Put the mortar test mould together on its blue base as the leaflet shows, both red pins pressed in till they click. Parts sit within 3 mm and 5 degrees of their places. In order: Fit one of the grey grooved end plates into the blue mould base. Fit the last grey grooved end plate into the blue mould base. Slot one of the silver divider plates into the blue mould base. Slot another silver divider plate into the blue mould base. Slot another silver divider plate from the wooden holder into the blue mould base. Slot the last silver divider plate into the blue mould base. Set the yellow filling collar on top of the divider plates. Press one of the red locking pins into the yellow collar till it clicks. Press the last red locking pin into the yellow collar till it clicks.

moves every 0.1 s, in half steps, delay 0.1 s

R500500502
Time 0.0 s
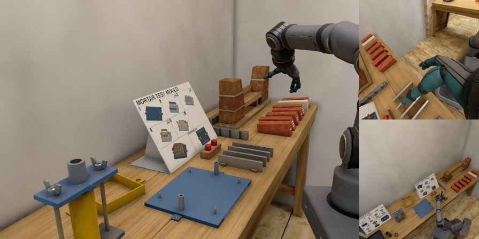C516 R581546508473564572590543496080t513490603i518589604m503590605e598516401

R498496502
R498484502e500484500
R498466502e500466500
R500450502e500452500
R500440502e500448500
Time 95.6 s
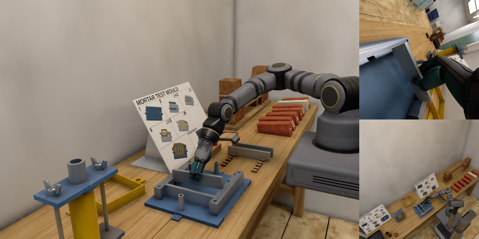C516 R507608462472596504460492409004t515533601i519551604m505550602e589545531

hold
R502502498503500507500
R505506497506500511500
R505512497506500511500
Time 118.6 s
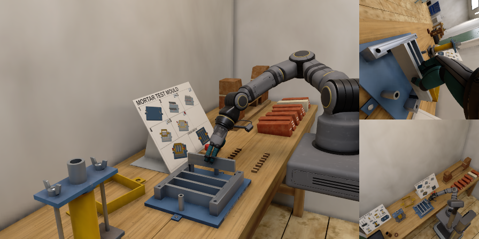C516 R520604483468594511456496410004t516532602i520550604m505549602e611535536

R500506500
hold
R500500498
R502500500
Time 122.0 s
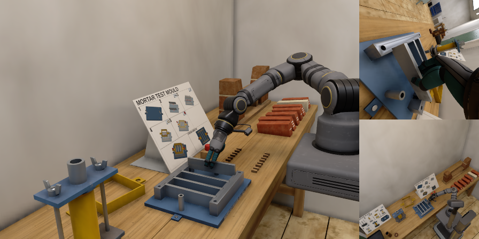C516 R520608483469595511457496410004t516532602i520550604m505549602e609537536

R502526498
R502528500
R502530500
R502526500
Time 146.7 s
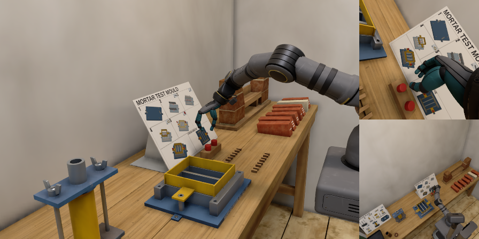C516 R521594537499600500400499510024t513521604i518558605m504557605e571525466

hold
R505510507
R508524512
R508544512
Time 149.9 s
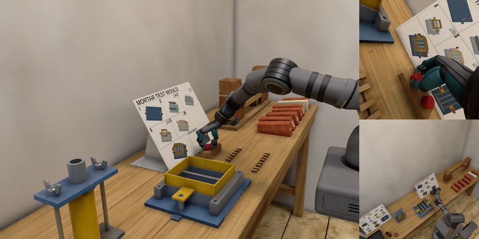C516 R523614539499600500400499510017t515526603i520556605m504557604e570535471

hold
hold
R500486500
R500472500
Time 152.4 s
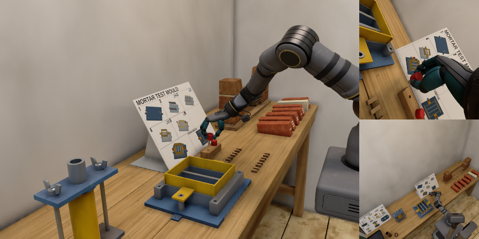C516 R524597520479597515403478508017t515527602i520556605m504557604e575512452

R509502391486498489500
R505504409479498481500
R502506431476498477500
R501508455480500479500
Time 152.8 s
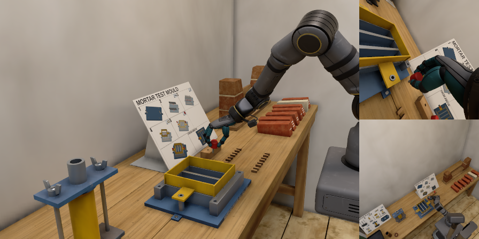C516 R526597500484598509402483509017t515527602i520556605m504557604e580504441

R501510474485500485500
R501506488492500490500
hold
R500500500
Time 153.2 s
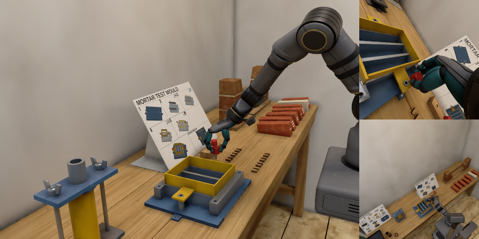C516 R526599493494600499401494510017t515527602i520556605m504557604e581503440

hold
hold
R500506502498500500500
R500514502
R500516502498500502500
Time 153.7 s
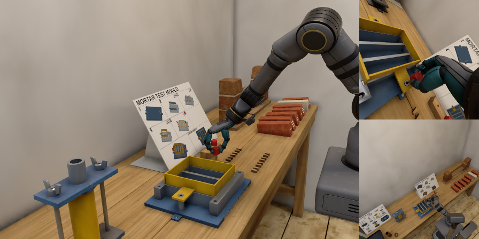C516 R526599493495600498401495510017t515527602i520556605m504557604e581503440

R500512502
R500510500
R500508500
R500506500
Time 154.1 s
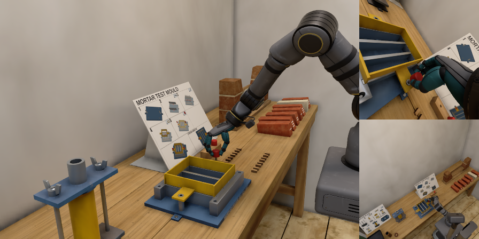C516 R526602493494600497401495510017t515527602i520556605m504557604e580505441

hold
hold
hold
R500506502
R500514502
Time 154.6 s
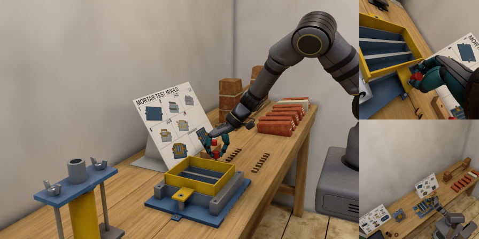C516 R526603493495600497401495510017t515527602i520556605m504557604e579505441

R500520502
R500522500
R500524500
R500524502
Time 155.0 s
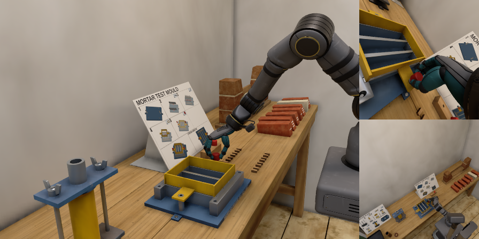C516 R526605493494600497401495510017t515527602i520555605m504557604e578507442

R500526502
R500528502
R500524502
hold
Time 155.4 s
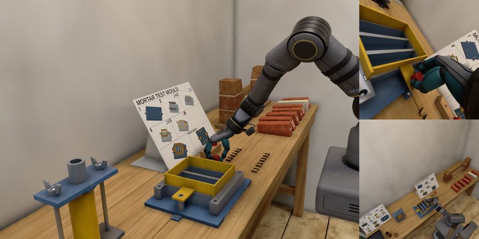C516 R526608493494600497401494510017t515526602i520555604m504557603e576509442

hold
hold
R500508502
R500500502
R500494502
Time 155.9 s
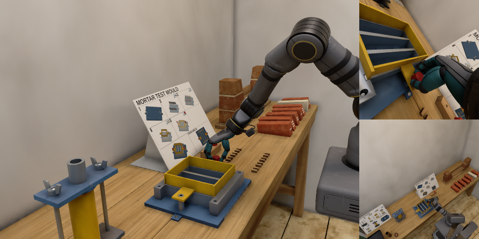C516 R526608492494600497401494510016t515527602i520555604m504557603e576509443

R500490502e502498492
Re499498494
R500492502
hold
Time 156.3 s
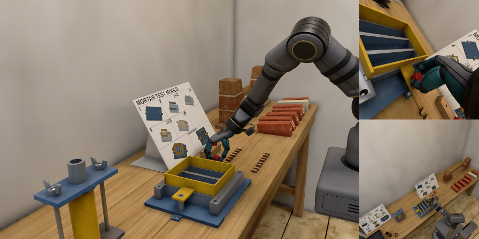C516 R526608492495600497401495510017t515526602i520555605m504557604e576508442

hold
Rt500515494i499493498m500492497
Rt500505498i500498499m500497499
Rt500499500i500501500m500501500
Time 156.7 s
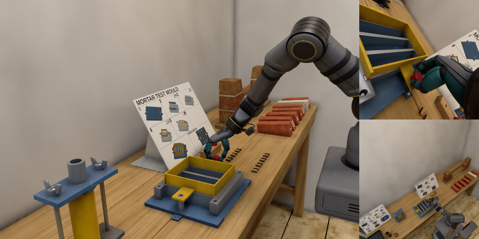C516 R526607493495600497401495510017t515526602i520555605m504557604e576508442

Rt500499500
Rt500499500i500502500m500502500
R502496502t500498500i500503500m500503500
R502480502t499493500i500506500m500506500
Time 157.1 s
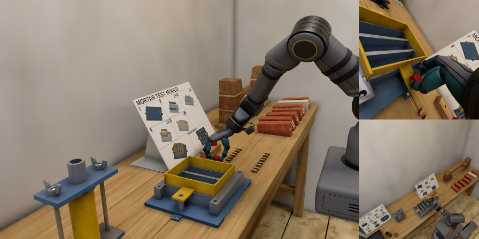C516 R526607493494600497401495510021t515523603i520557605m504559604e576508442

R502462502t498490501i499507500m500506500
R502456509505502505500i498506501m500504501
R503462517512506511500
R504474531519510518500t499498501
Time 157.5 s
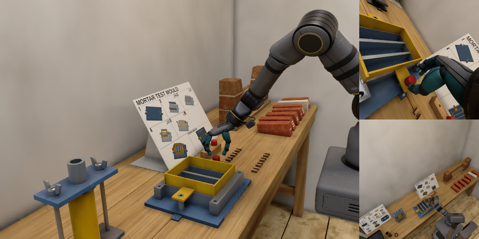C516 R526600494492600499401493511037t513515604i519564605m504565605e580505441

R507486544523512525500
R510494559527514528500
R511498574527516528500e472530506
R509500594518520522500e465538521
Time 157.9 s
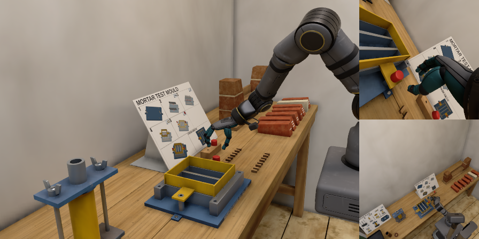C516 R527598502478597515404476516039t513513604i518565606m504565605e581503441

R509500612509522514500e465540542
R508500624500524508500e471540557
R508502626497524505500
R507506622492524498500
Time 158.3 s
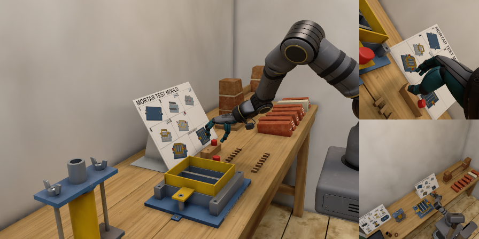C516 R528598523473593523410467527039t513513604i518565606m504565605e575510448

R506508614485522493500
R504510599479520483500
R503510584474516478500e498538559
R500516569473514474500
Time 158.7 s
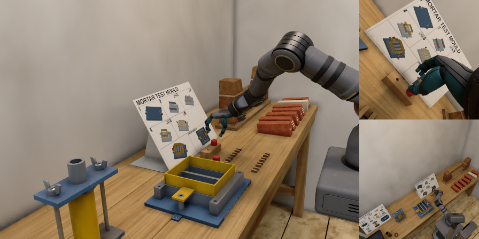C516 R529600542481597516412476541039t513513604i518565606m504565605e574517460

R500522557475512474500
R500530541482510480500
R501532525489508485500
R502524511
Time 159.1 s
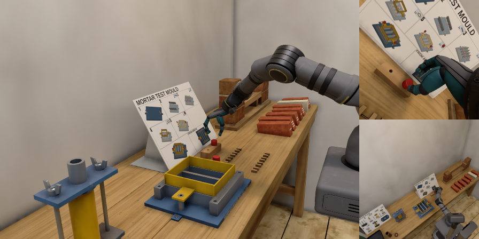C516 R530604551496600503413495549039t513513604i518565606m504565605e573526469

R501510504498502498500
hold
hold
R500516500
R500534500
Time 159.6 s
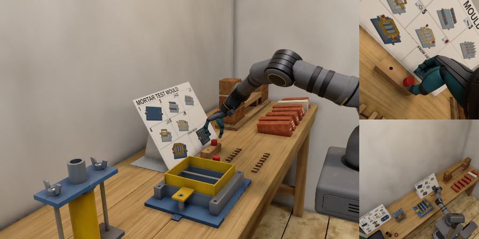C516 R530606552498600501414498551039t513513604i518565606m504565605e572529471

R500544500
R500540500
R500524500
hold
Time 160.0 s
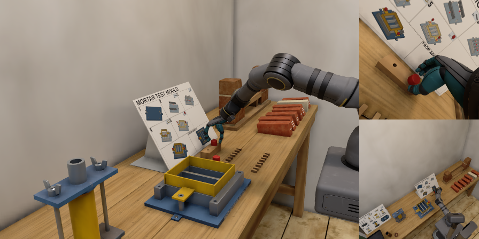C516 R530613552498600501414498551039t513513604i518565606m504565605e572532472

R500502500
hold
hold
Rt501512500i500494500m499494501
Rt501513500i500489498m499489497
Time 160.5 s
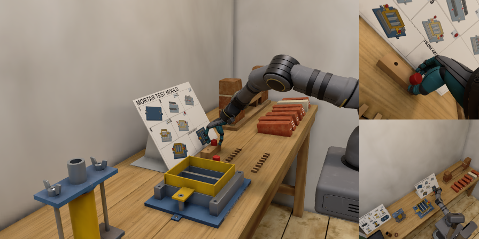C516 R530614552498600501414498551038t513514604i518565606m504565605e572533473

Rt502521495i501489498m500489497
Rt503521493i501489497m501490496
Rt503521492i500489497m501490496
Rt502521491
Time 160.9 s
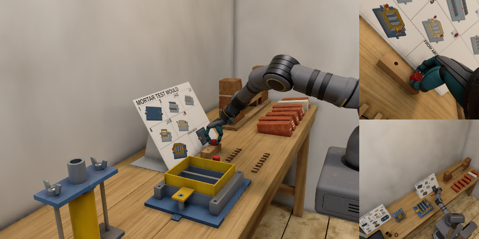C516 R530614552498600501414498551018t515526603i520556604m503556603e572533473

Rt500521491
R500500500i499490497
Rm501490495
hold
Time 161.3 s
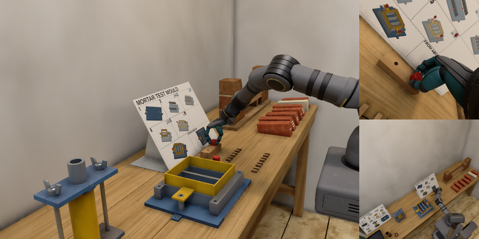C516 R530614552498600501414498551017t515526603i520556604m504556603e572533473

hold
R500486500
R500472500
R500460500
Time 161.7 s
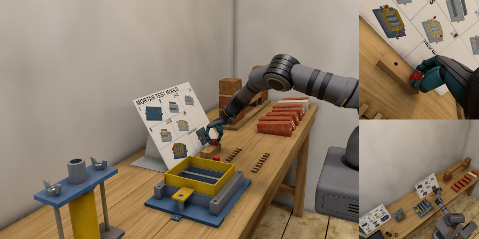C516 R530613552498600501414498551017t514526603i521556604m504556603e572532473

R500458502
R500460502
R502468500
R500480500
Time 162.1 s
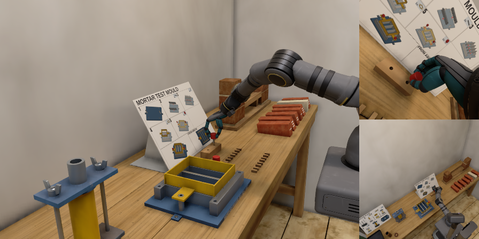C516 R530606552498600501414498551017t514526603i521556604m504556603e572529471

hold
hold
R502498500
hold
hold
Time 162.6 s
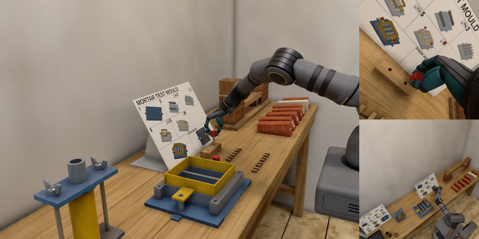C516 R530604552498600501414498551017t514526603i521556604m504556603e572528471

R498478491502500502500
R494456478504500509500
R487444448510500521500
R479448418514500530500e515422430
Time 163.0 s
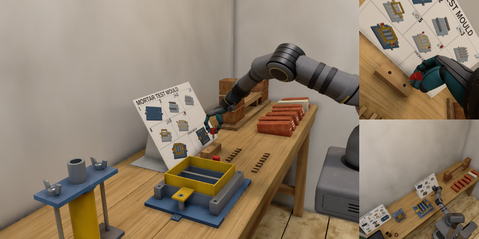C516 R529600550495600503414494551017t514526603i521556604m504556603e573525469

R471460394516500532500e517426418
R470472381516500530500e518438414
R470484379513500525500e516454415
R469490377508500520500e514466415
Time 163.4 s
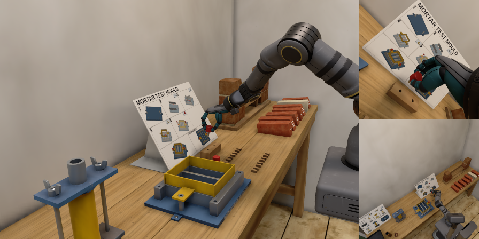C516 R523593531476596513417472549017t514526603i521556604m504556603e576511455

R467492378505500513500
R464494380
R464496380
R462496380e523488423
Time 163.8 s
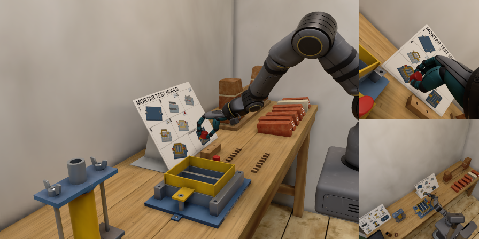C516 R517591509468593517420464548017t514526603i521556604m504556603e579506440

R463498378e523496419
R463500378498500502500e522504417
R464502380
R462500380
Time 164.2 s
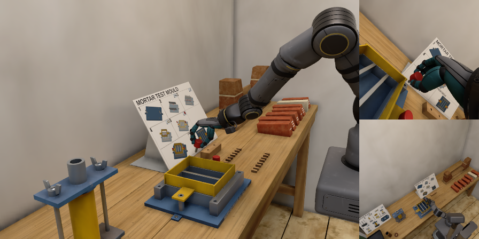C516 R510591486468593516420464548017t514526603i521556604m504556603e583504425

R462502380497498497500
R462504380494498491500
R460506381489498483500
R459510383487500475500
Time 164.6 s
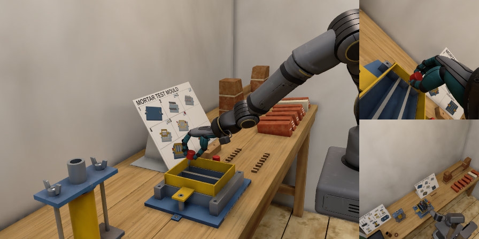C516 R503592464471595514419468549017t514526603i521556604m504556603e587506412

R460516389484500470500
R464522400482500470500
R475528427485498476500
R485530454489498483500
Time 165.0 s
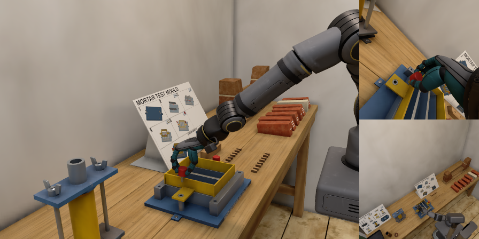C516 R497595444488599504415487551017t514526603i521556604m504556603e587506412

R494522480
R497510493497500497500
hold
hold
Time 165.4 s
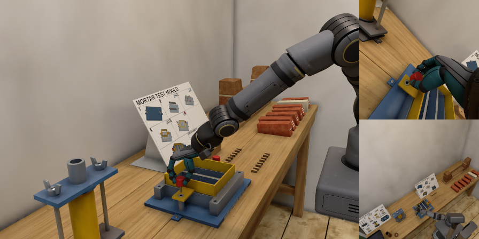C516 R495599440493600501414494551017t514526603i521556604m504556603e584508414

hold
hold
hold
R501498506
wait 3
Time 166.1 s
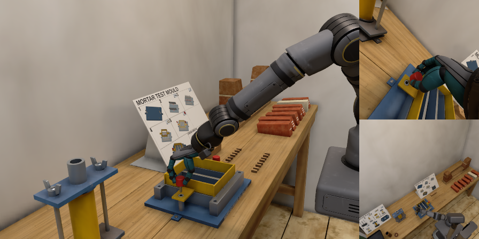C516 R495599440493600500414494551017t514526603i521556604m504557603e584508415

R500504502
R500512500
R500514500
R502512500
R502510502
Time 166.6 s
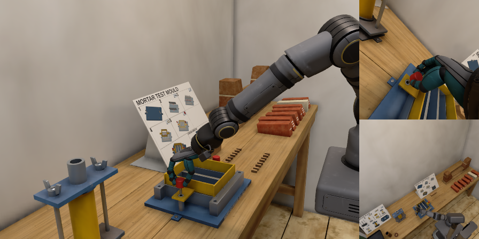C516 R495601440493600500414494551017t514526603i521556604m504557603e584509414

R502508502
hold
R500502502
hold
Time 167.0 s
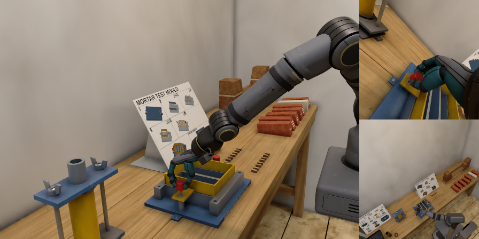C516 R495602440493600500414494551017t514526603i521556604m504557603e583509414

hold
hold
R502506502
R502514502
R502520502
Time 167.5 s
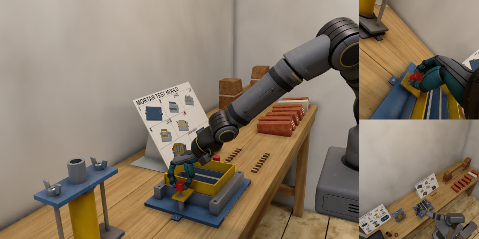C516 R495603440493600500414494551017t514526603i521556604m504557603e583510414

R500520502
R500524502
R500524502
R502524502
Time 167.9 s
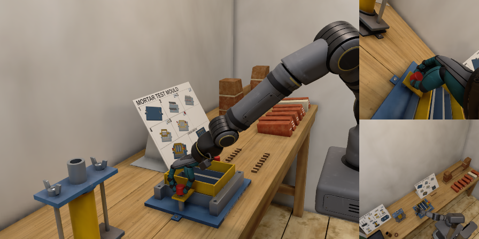C516 R495606440493600500414493551017t514526603i521556604m504556603e581511413

R502528502500500498500
hold
hold
hold
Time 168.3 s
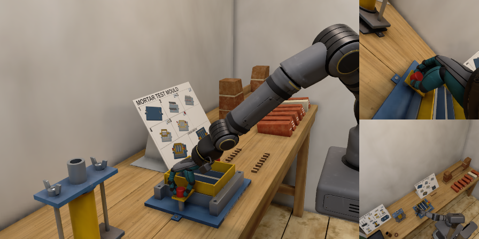C516 R495608440493600501414493551017t514526603i521556604m504557603e580513412

R502506502
R502500502
R502494502
R502490502
R500490502
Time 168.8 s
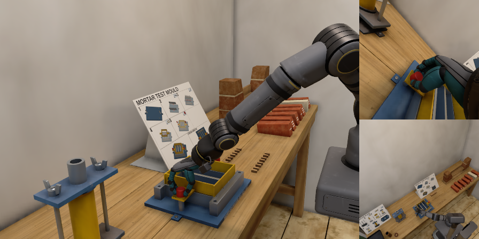C516 R495608440493600501414494551017t514526603i521556604m504557603e581513413

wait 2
Rt500516494i499492498m500492497
Rt500506498i500497499m500497499
Rt500499500i500501500m500501500
Rt500499500i500502500m500501500
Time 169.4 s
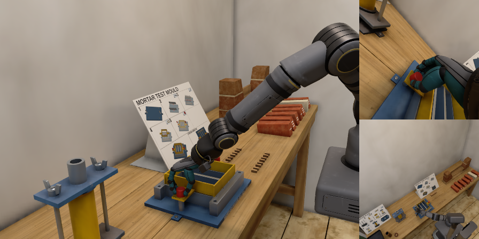C516 R495607440494600501414494551018t514526603i522556605m504557603e581512413

R502496502t500499500i500503500m500502500
Rt500499500i500503500m500503500
Rt500493500i500506500m500506500
Rt499484501i498511501m500512502
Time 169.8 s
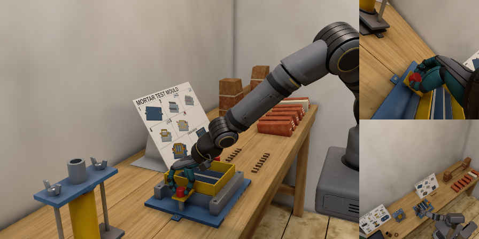C516 R495606440493600501414494551023t514523603i522559605m504559603e581512413

Rt499486501i497509501m499510502
Rm499505501
Rt499497500i498502500
hold
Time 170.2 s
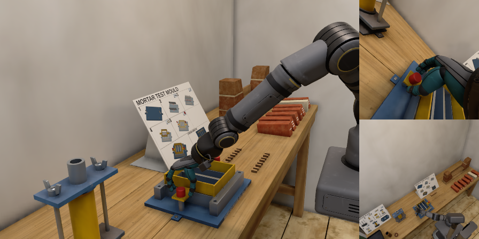C516 R495606440493600501414494551047t513510604i519569606m504570605e581512413

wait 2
Rm500501500
hold
R502494502
R502480502
R502462502
R500444502
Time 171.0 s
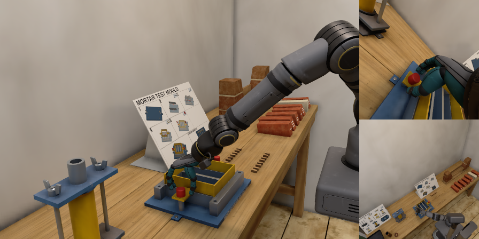C516 R495605440493600501414494551048t513509604i518569605m504570605e582511413

R502430502
R506414501499500504500
R516402501500500508500
R538406502501500516500
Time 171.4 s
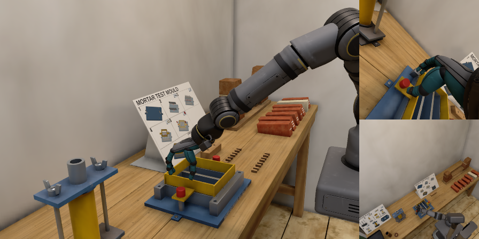C516 R496591440492600501414493551048t513509604i518569605m504570605e587505415

R561420503499500524500
R577452502498500530500
R577478502498500530500
R563498501499500526500
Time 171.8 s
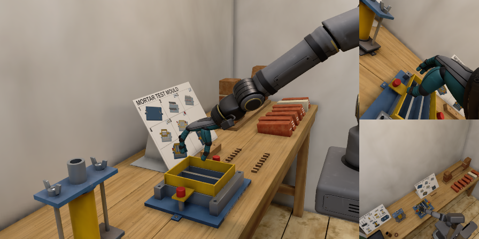C516 R506579440477597500416480550048t513509604i518569605m504570605e602497413

R542504503500502520500
R522504503
hold
hold
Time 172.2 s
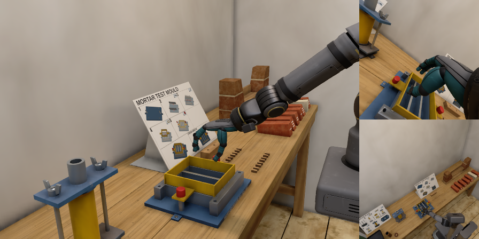C516 R513579440466594500419471551048t513509604i518569605m504570605e611498405

hold
hold
hold
hold
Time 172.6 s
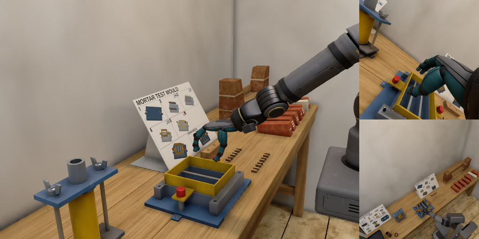C516 R513579440466594500419471551048t513509604i518569605m504570605e611499405

hold
hold
hold
